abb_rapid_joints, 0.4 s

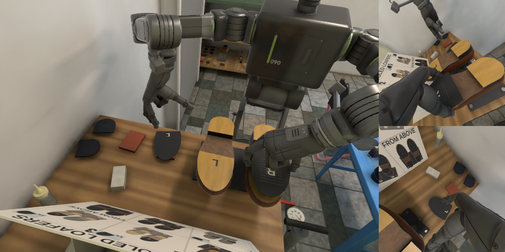R joints 96 57 -71 98 88 -107 110, 486 -281 167, -13 54 -83, 32 -77 -55, 96, tips 15 -12 123, 24 105 125, 6 107 126, -10 40 66, -22 39 59. L joints 91 21 -68 77 98 -76 -28, 543 -1 161, 0 1 -100, -15 99 1, 86, tips 16 3 125, 23 -99 125, 6 -98 126, -10 -43 56, -22 -42 51. Torso joints 225. Base. Camera 907 -87 578, -68 -23 -70, -36 93 4
T_ROB_R: MoveAbsJ [96.4,56.5,-71.1,98.0,87.8,-106.5,110.5], vmax, fine, tool0;
T_ROB_R: g_MoveTo 96.0;
T_ROB_R: Set_thumb [15.1,-11.9,123.1];
T_ROB_R: Set_index [23.8,105.0,124.6];
T_ROB_R: Set_middle [5.9,106.6,125.5];
T_ROB_R: Set_ring [-9.9,40.2,66.2];
T_ROB_R: Set_little [-21.7,39.1,59.5];
T_ROB_L: MoveAbsJ [91.5,20.9,-67.8,76.6,97.5,-76.3,-27.5], vmax, fine, tool0;
T_ROB_L: g_MoveTo 85.9;
T_ROB_L: Set_thumb [15.6,2.7,124.7];
T_ROB_L: Set_index [23.4,-98.6,125.3];
T_ROB_L: Set_middle [5.8,-97.7,125.6];
T_ROB_L: Set_ring [-9.8,-42.6,55.6];
T_ROB_L: Set_little [-21.8,-41.8,50.7];
Set_torso [225.2];
Set_base [0.0,0.0,0.0];

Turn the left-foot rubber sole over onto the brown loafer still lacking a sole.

T_ROB_R: MoveAbsJ [96.3,54.6,-87.3,112.3,64.9,-107.5,119.8], vmax, fine, tool0;
T_ROB_R: Set_thumb [15.1,-11.6,123.4];
T_ROB_R: Set_index [23.1,105.8,124.3];
T_ROB_R: Set_middle [5.8,106.7,125.5];
T_ROB_R: Set_ring [-9.9,39.9,65.5];
T_ROB_R: Set_little [-21.5,39.1,59.6];
T_ROB_L: MoveAbsJ [91.6,20.9,-67.7,76.7,97.5,-76.3,-27.5], vmax, fine, tool0;
T_ROB_L: g_MoveTo 71.3;
T_ROB_L: Set_thumb [14.7,-8.3,125.7];
T_ROB_L: Set_index [23.7,-93.2,126.3];
T_ROB_L: Set_middle [5.8,-91.8,125.0];
T_ROB_L: Set_ring [-9.9,-42.8,55.4];
T_ROB_L: Set_little [-21.5,-41.8,50.7];
Set_torso [224.2];
Set_base [-0.1,0.1,0.0];
